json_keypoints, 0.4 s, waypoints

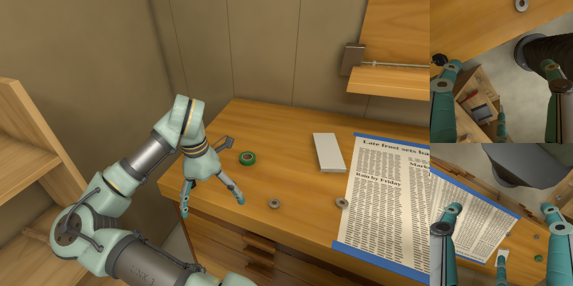R 313 20 282, 0 0 -100, 0 100 0, 142, tips 0 -82 147, 71 41 147, -71 41 147. L 282 482 140, 2 -8 -100, 10 -99 9, 142, tips 0 82 147, 71 -41 147, -71 -41 147. Camera -45 220 631, 65 44 -62, 48 -87 -12
{"right": {"points": [313.6, 19.9, 402.2, 313.2, -61.3, 282.3, 313.3, 100.8, 282.1], "thumb": [0.0, -81.8, 146.7], "index": [70.7, 40.8, 146.8], "middle": [-70.7, 40.8, 146.8]}, "left": {"points": [279.3, 491.7, 259.4, 290.6, 401.2, 146.9, 273.6, 561.8, 132.9], "thumb": [0.0, 82.0, 146.6], "index": [71.1, -41.0, 146.5], "middle": [-71.1, -41.0, 146.5]}}

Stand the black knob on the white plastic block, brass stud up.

{"right": {"points": [313.4, 19.9, 402.1, 313.1, -61.3, 282.3, 313.1, 100.8, 282.0]}, "left": {"points": [319.5, 472.3, 255.2, 321.2, 388.0, 137.5, 318.3, 550.1, 133.1]}}
